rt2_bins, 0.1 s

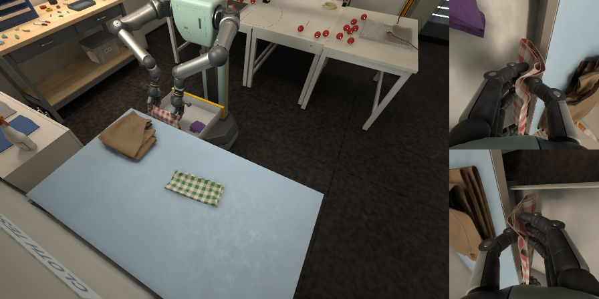R 551 -105 822, 47 -1 -88, -88 0 -47, 1, tips 0 -10 144, 23 2 145, 0 8 148, -23 2 145. L 552 91 822, 46 0 -89, 89 -1 46, 0, tips 0 7 145, 23 -2 145, 0 -11 149, -23 0 145. Base. Camera 1291 866 1824, -53 -29 -80, -48 88 0

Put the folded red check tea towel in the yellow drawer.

0 131 128 119 129 125 128 255 128 128 128 128 128 128 128 128 128 128 128 128 131 128 119 129 126 128 255 128 128 128 128 128 128 128 128 128 128 128 128 128 128 128
